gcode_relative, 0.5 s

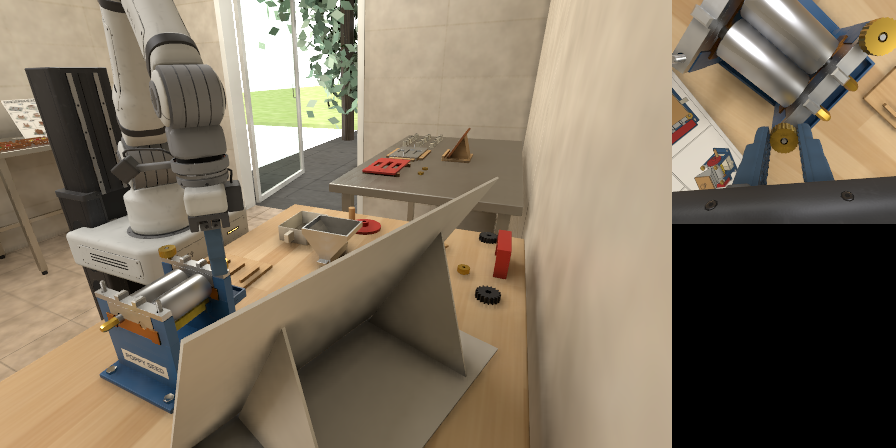R 442 -219 998, 0 1 -100, -69 72 1, 24. Base. Camera 786 -554 1245, -39 83 -39, 91 41 -2

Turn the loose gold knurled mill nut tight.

G91 G1 X0.0 Y-0.1 Z0.1 A-0.2 B0.3 C-34.1 S0.0
